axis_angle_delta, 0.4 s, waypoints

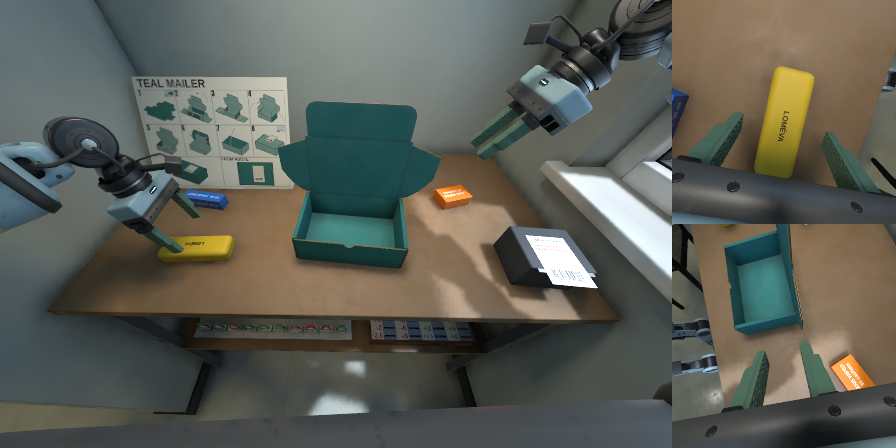R 575 -284 244, 8 54 -84, 99 -16 -1, 36. L 534 311 84, -2 -25 -97, -100 1 1, 88. Base. Head -2 49. Camera 210 -3 456, 66 -3 -75, -4 -100 0

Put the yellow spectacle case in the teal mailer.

right position: 0.0 0.0 0.1
left position: -0.1 -0.3 -6.2; rotation: -0.46 -0.88 0.11 0.1
base: 0.0 0.0 0.0
head: 0.1 0.0
